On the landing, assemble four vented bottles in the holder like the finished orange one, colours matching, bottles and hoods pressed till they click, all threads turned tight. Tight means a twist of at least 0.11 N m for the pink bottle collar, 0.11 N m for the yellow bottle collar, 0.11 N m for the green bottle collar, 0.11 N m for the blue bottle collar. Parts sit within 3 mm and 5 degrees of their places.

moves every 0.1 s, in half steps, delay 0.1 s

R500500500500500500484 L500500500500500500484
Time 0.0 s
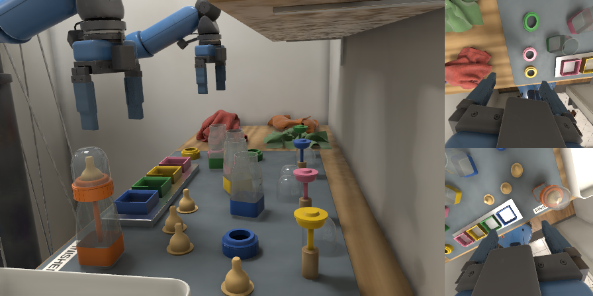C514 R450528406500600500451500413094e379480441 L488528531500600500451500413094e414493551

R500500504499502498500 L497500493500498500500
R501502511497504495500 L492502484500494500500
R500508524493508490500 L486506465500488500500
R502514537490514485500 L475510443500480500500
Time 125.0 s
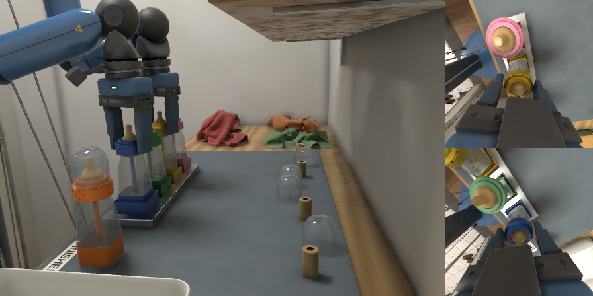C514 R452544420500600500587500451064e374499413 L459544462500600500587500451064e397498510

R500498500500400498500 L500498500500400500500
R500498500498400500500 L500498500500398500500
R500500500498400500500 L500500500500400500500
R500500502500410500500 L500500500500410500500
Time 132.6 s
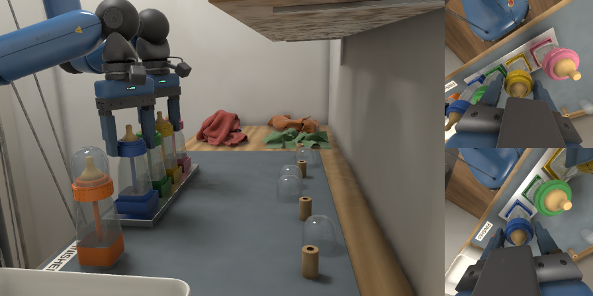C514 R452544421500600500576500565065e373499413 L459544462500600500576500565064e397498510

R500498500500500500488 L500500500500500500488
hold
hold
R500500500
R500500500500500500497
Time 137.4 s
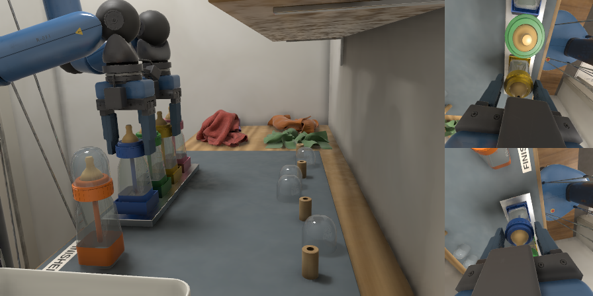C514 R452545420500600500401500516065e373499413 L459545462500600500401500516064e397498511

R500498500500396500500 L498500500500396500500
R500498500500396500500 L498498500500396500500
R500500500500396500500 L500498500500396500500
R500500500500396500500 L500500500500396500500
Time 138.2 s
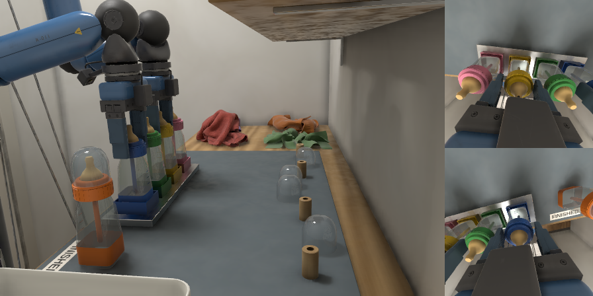C514 R452545420500600500485500401065e373499413 L459545462500600500485500401064e397498511

R500500500500394500500 L500500500500396500500
R500500500498396500500 L500500500500396500500
R500498500498396500500 L500500500500394500500
R500498500500396500500 L500498500500396500500
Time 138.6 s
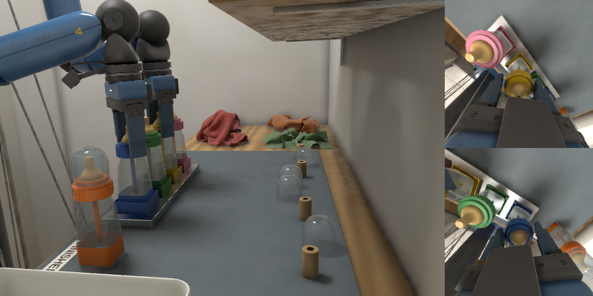C514 R452545420500600500552500415065e373499413 L459545462500600500552500414064e397498510

R500500500500396500500 L500498500500396500500
R498500500500396500500 L500500500500396500500
R498500500500396500500 L498500500500396500500
R500500500500398500500 L498500500500398500500
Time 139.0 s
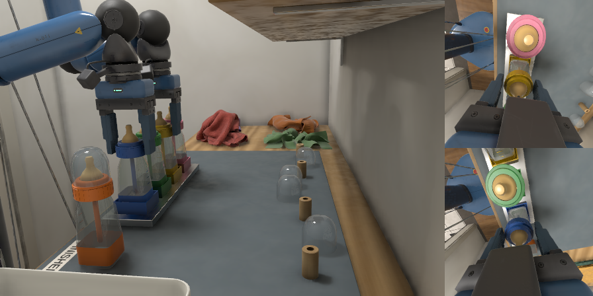C514 R452545420500600500599500487065e373499413 L459545462500600500599500486064e397498510

R500500500500406500500 L500500500500406500500
R500498500500422500500 L500500500500422500500
R500498500500454500500 L500498500500454500500
L500498500500484500500
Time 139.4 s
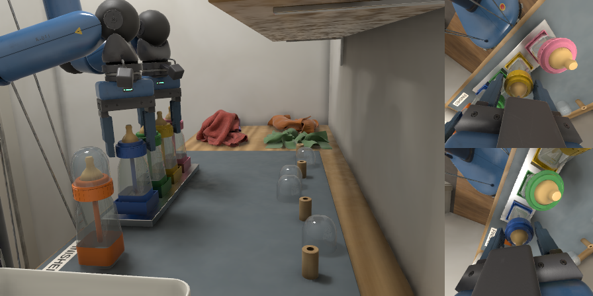C514 R452545420500600500587500549065e373499413 L459545462500600500588500548064e397498510

hold
R500500500500500500488 L500500500500500500488
hold
hold
hold
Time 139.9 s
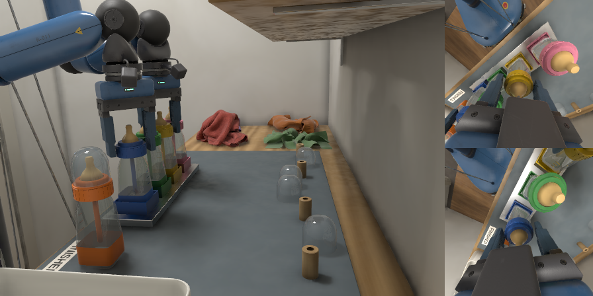C514 R452545420500600500586500551061e373499413 L459545462500600500586500551062e397498510

R500500500500506500496 L500500500500506500500
R500500500500534500500 L500500500500534500500
R500500500500566500496 L500500500500566500497
R500500500500588500500 L500500500500590500500
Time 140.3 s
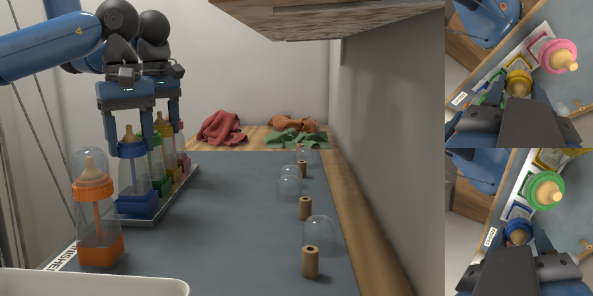C514 R452545420500600500591500541055e373499413 L459545462500600500591500542055e397498510

R500502500500600500500 L500502500500602500500
R500502500500606500500 L500502500500606500500
R500502500500608500500 L500502500500606500500
R500502500500606500500 L500502500500606500500
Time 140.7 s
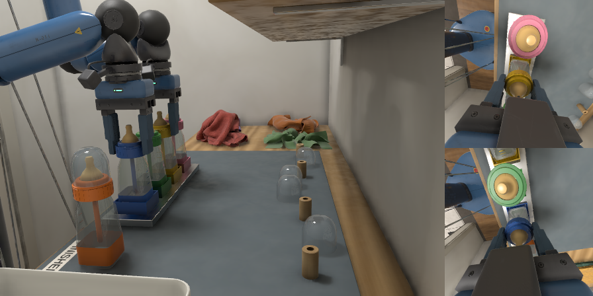C514 R452545420500600500595500470055e373499413 L459545462500600500595500470055e397498510

R500502500500606500500 L500502500500606500500
R500502500500608500500 L500502500500606500500
R500502500500606500500 L500502500500606500500
R500502500500606500500 L500502500498608500500
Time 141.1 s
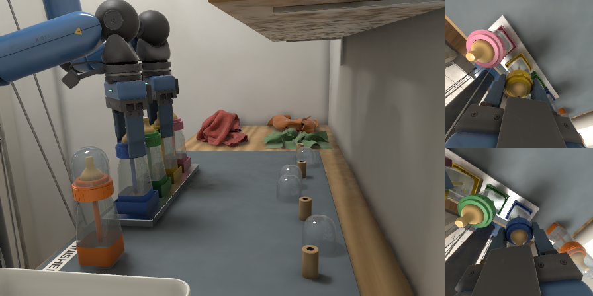C514 R452545420500600500553500415055e373499413 L459545462500600500553500415055e397498510

R500502500500606500500 L498502500500606500500
R500502500500596500500 L498502500500594500500
R500502500500580500500 L500502500500580500500
R500502500500550500500 L500500500500550500506
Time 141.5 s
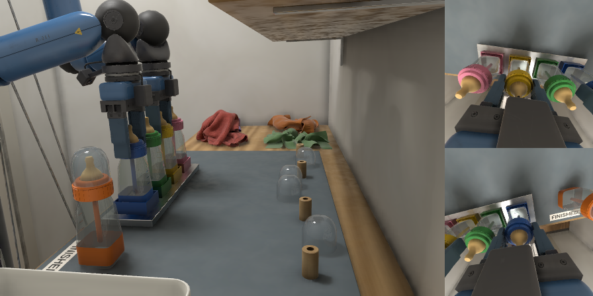C514 R452545420500600500470500405056e373499413 L459545462500600500470500405055e397498511

R500500500500520500507 L500500500500520500505
R500500500500506500505
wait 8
R500502500
hold
hold
R500502500500504500510 L500500500500504500510
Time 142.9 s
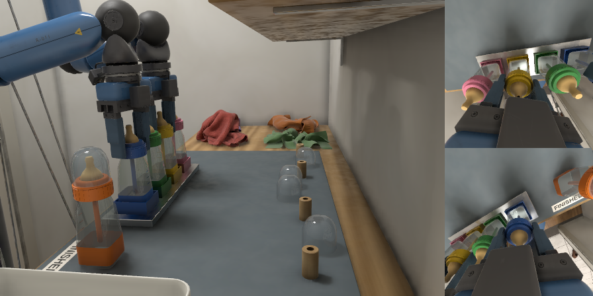C514 R452545420500600500451500413055e373499413 L459545462500600500451500413055e397498511

R500502500500504500509 L500500500500504500509
hold
hold
R500502500500502500500
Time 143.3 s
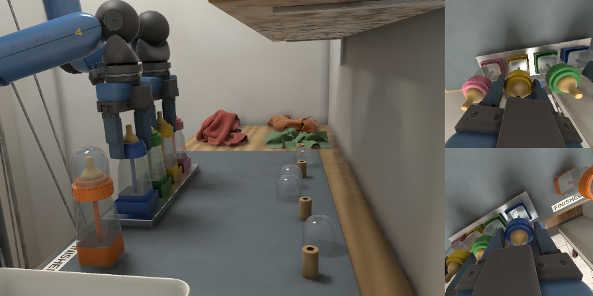C514 R452546420500600500450500413064e373499413 L459545462500600500450500413064e397498511

hold
R500494500 L500494500500500500500
R500482500 L500484500
R500466500 L500468500
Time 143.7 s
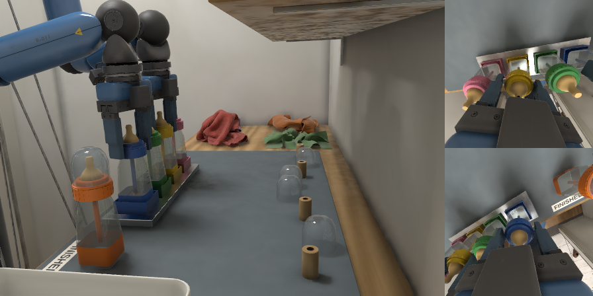C514 R452545420500600500450500414064e373499413 L459545462500600500450500414064e397498511

R502450500 L500450500
R512448495498498498508 L510446499498502498508
R525458487495496492500 L524454495495504492500
R548474477493492487500 L543466491493508487500
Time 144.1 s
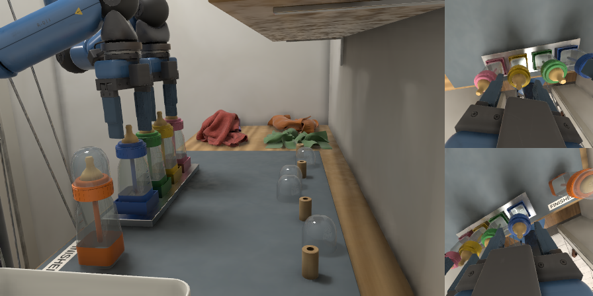C514 R454535420502600499451500413064e376498413 L461534461502600498449499414067e398498509

R573488464490488481500 L565476489490512481500
R588496457490486477500 L579480486486514477500
R597498451487484473500 L585480485483516476500
R601496449487482469500 L589480483481516476500
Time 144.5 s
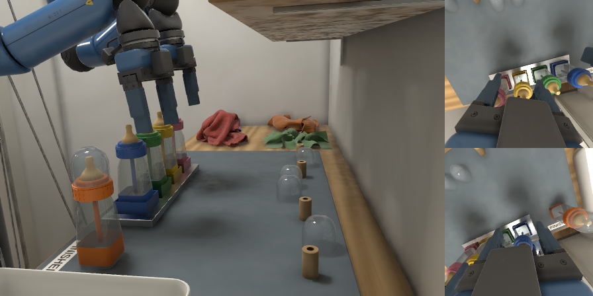C514 R470532411517598493459500409072e382498413 L475529459516598488441500419072e402497508

R601496449489482469500 L589480483479516476500
R601498449489482469500 L589480485479516476500
R601498451491482469500 L589482485479516476500
R594498454493484471500 L583482485480514478500
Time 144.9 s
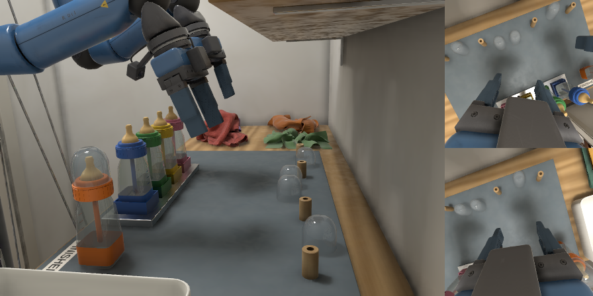C514 R492532400540591488472500404072e390496412 L495525455530591471431500427072e409495507

R582498459493486473500 L571486486482512480500
R563500469496490478500 L553488490484510486500
R540498480497494486500 L534492494489506491500
R519498490497496492500 L518494496495502494500
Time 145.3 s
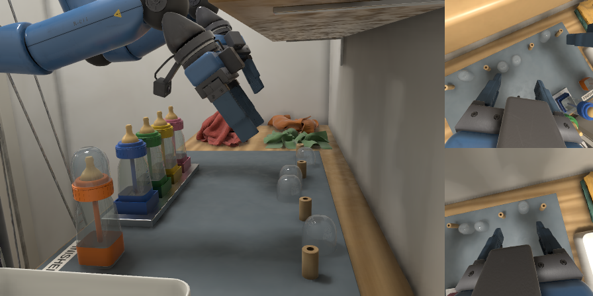C514 R509532392556582489480500402072e397494409 L510522452538582457425500434072e415493507

hold
hold
hold
R500500500
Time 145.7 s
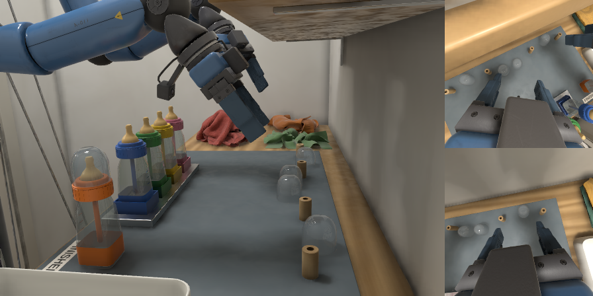C514 R510532391558581489482499402072e397494408 L511521452539581456425500434072e416493507

R502504500 L500504500
R500514500e500514500 L500514500e500514500
R500528500e500532500 L500528500e500530500
R500540500e498542500 L500540500e500542502
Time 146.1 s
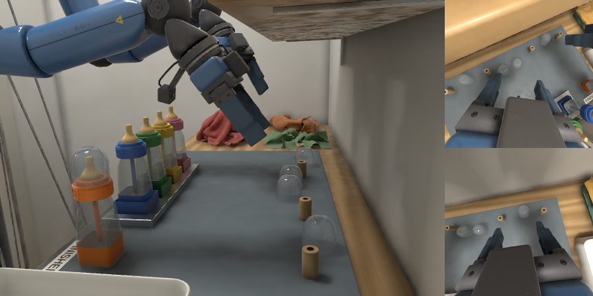C514 R510534391558581489482500402072e398495408 L511524452539581456425500434072e416494507

R500550500e498542500 L500550500e498544502
R500550500e498542500 L500550500e498542502
R500544500e498542500 L500544500e498542502
R500538500e500542500 L500538500e500542500
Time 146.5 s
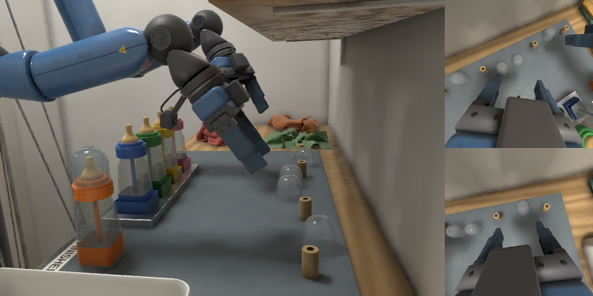C514 R510544391558581489482500402072e397504408 L511533452539581456425500434072e416503507

R498540500e500542500 L498540500e500542500
R498540500e500542500 L498540500e500542502
R500542500e500542500 L500542500e500542502
R500540500e500542500 L500542500e500542502
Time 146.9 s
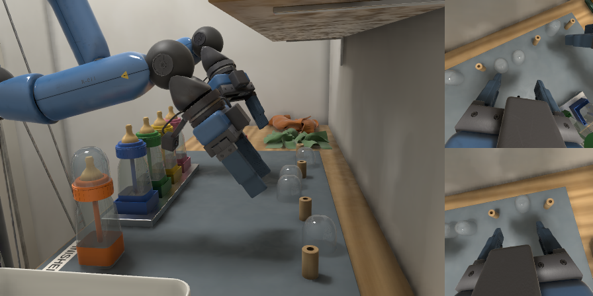C514 R510554391558581489482500402072e397513408 L511544452539581456425500434072e416513507

R500534500e500542500 L500534500e502542500
R500520500e500534500 L500520500e502534500
hold
hold
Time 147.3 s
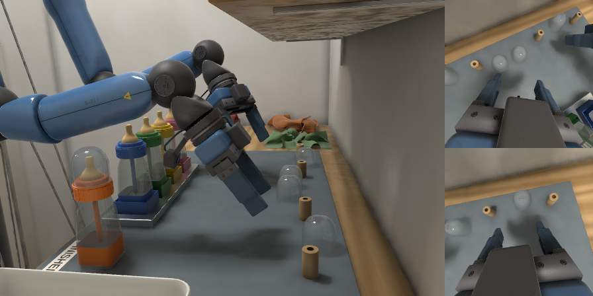C514 R510560391558581489482500402072e397522408 L511550452539581456425500434072e416521507

hold
hold
hold
R510502497 L506504501500504500500
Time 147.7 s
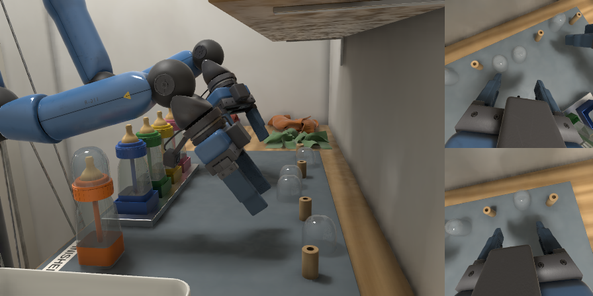C514 R510560391558581489482500402072e398522408 L511550452539581456425500434072e416521507

R521500492 L514508503498508500500
R541500484 L528514503498514500500
R558502478 L543520506500522500500
R568502473502500500500 L555528504500528500500
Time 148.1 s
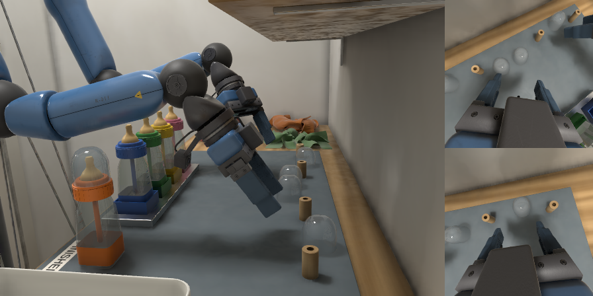C514 R517560388558581489482500402072e402520407 L515552452535581452420500441072e420520507

R566500473 L563530505500530500500
R548498479 L559526506500528500500
R527498489 L547520505500524500500
R510498497 L528514503500516500500
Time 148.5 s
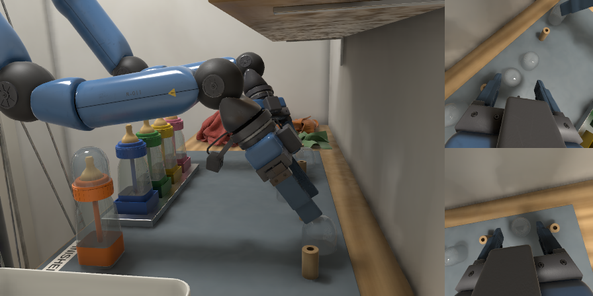C514 R528560383558581490482501402072e416513404 L527558453525581446410499457072e435512506

L516506502500510498500
hold
R500498500
L500500500
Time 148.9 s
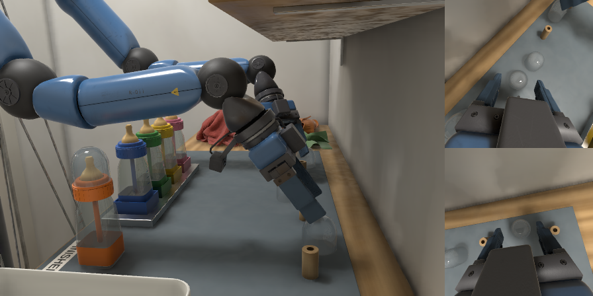C514 R530560383558581490482500402072e417512404 L532560454520581444406500466072e442507505

hold
R500502500 L500502500
R502510500 L500510496
R506520499 L501522492
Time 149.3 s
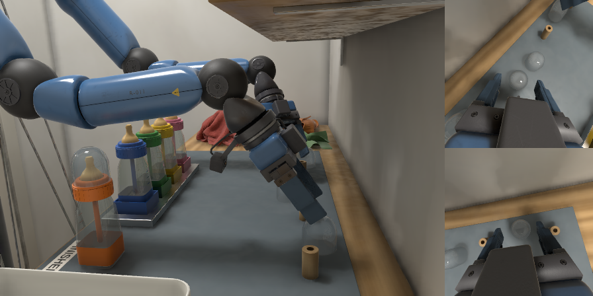C514 R530561383558581490482500402072e417512404 L532561454520581444406500465072e442507505

R512536497 L504538485
R514550497 L506548483
R512544497 L504544485
R508526497500500500478 L505528489502500500478
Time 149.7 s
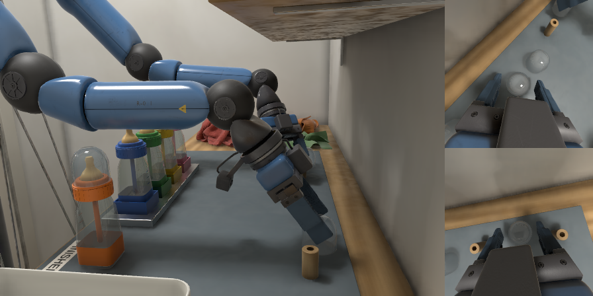C514 R532569382558581490482500402072e420510403 L533569450520581444406500465072e445504503

R502514500 L501514494
R500504500 L500502498500500500500
hold
hold
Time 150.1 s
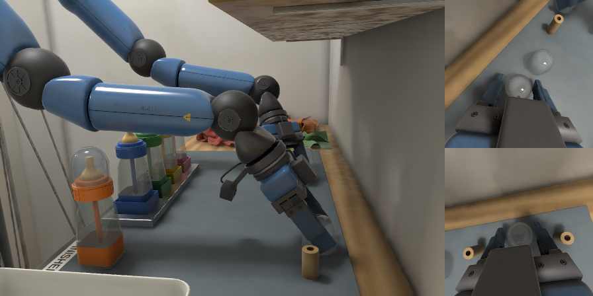C514 R533572382558581490482500402056e422508402 L533572449520581445406500466057e447502502

hold
R500500500500500500497 L500500500500500500497
L498500500
L498498500
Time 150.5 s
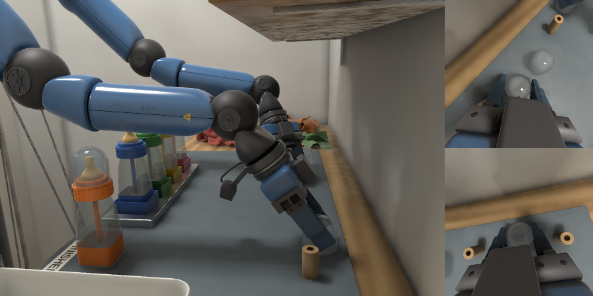C514 R533572382558581490482500402052e422508402 L533572449520581445406500466051e447502502

R498490500 L500490500
R498476502 L498476500
R490458505500498500500 L488458501500498500500
R477446510500494500500 L476444505500494500500
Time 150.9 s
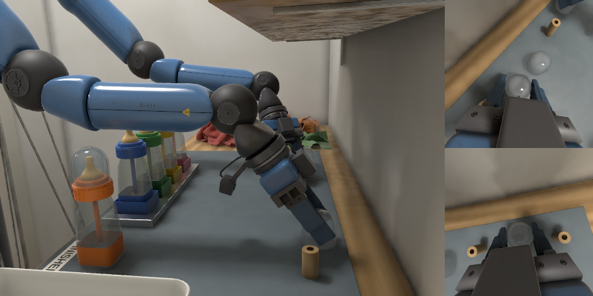C514 R533569382558581490482500402052e422509403 L533569449520581445406500465051e446503502

R456444521500488500500 L454440507500490500500
R437448531498482500500 L435442509500486500500
R424450538500478500500 L421444510500484500500
R416450541500476500500 L413442511500482500500
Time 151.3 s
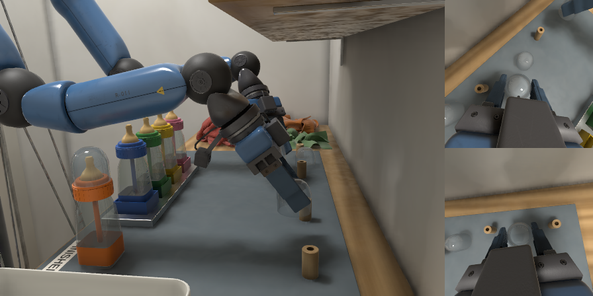C514 R524558387558581494490500400052e412516405 L524557451524581447409500459051e433513505

R414450541500474500500 L411442511500480500500
R414452543500474500500 L411444511500480500500
R412452543500474500500 L411446511498482500500
R412452543500476500500 L413446513498482502500
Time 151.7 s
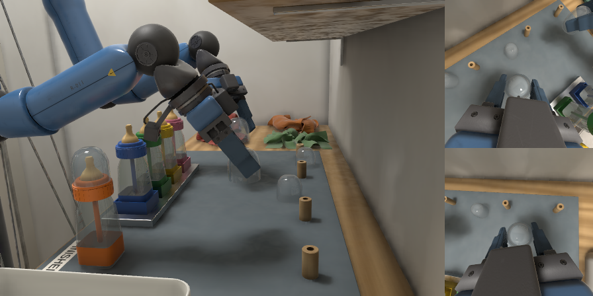C514 R503546397559581506511500401052e396523407 L502543454533581452417501444051e414522509

R412452543500476500500 L411444513500480502500
R412454543500474502500 L409444512500480500500
R412454543502474502500 L409448512500480500500
R412452543502474502500 L409452512500480502500
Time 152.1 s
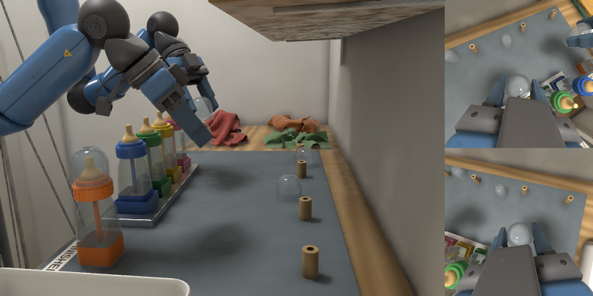C514 R486536405557581515527499404052e383526410 L485532457539581456425500434051e400526512

R410456544500472500500 L413466511500482502500
R410460546500472500500 L423480510500484500500
R416472543500476502500 L443494508500488500500
R426484538500478502500 L464502506500492500500
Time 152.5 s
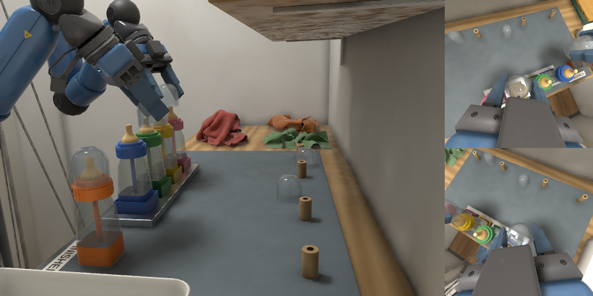C514 R464526416552581528548499412052e373527412 L464524460545581462436500423051e389527517

R445496528502484500500 L482504504
R468502517502490500500
R485504510
R496502504500498502500
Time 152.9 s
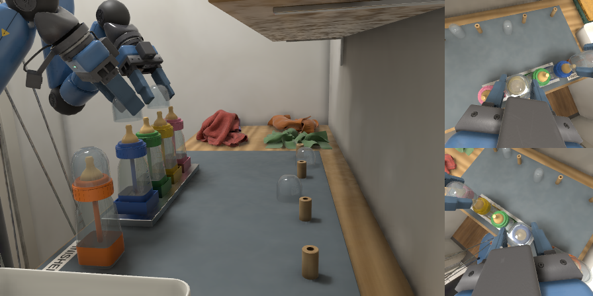C514 R454525422549581533556499417052e364527413 L461525461546581464438500422051e384527520

R500500500
hold
R500500500500500500490 L500500500500500500490
R500508500500500500490 L500508498500500500490
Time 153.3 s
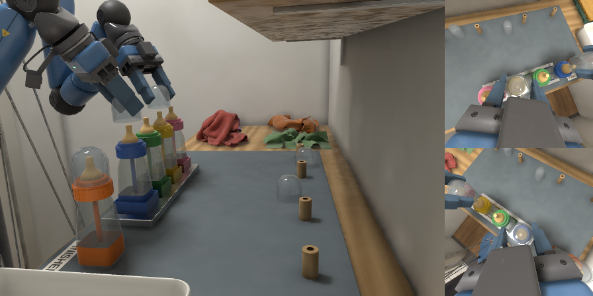C514 R454525422548581533557500418052e364527413 L461525461546581464438500422051e385527520

R500520500500500500490 L500518498500500500490
R500530500 L498528500
R500534500 L498536500
R500532500 L498536500
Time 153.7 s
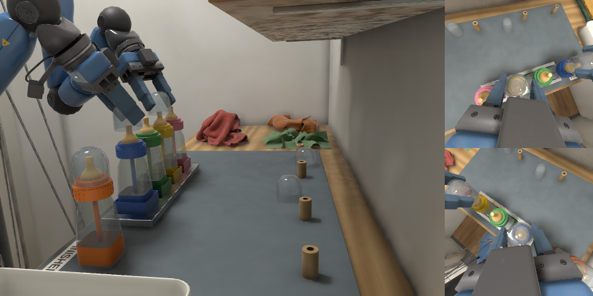C514 R454529422548581533557500418051e361527414 L461529460546581464438500422051e382527522

R498530500 L500530500
R500524500 L500524498
R502520500 L500520498
R502520502 L502520498
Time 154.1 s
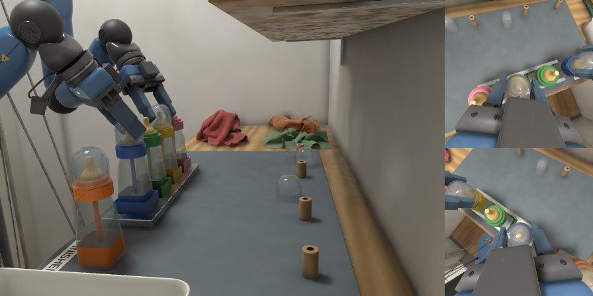C514 R454536422548581533557500418051e357527415 L461536460546581464438500422051e379527525

R502526502 L504526498
R504528504 L506528497
hold
R502514502 L502514498
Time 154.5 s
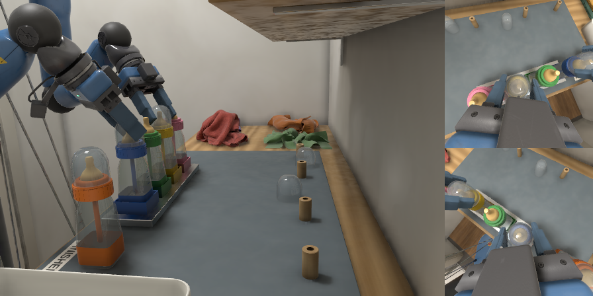C514 R454536422550580533556499417051e356526415 L461536460548580463438500421051e378526525

R498500498 L498500500
R496494498 L498494502
R496494498
hold
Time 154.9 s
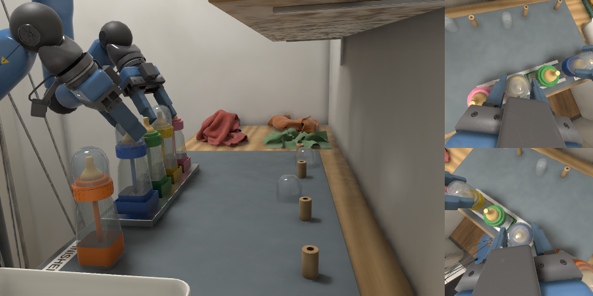C514 R454536422549580533557500418051e355527415 L461536460547580463438500422051e378527525

hold
R496494498500498502516 L496494502502500502516
hold
hold
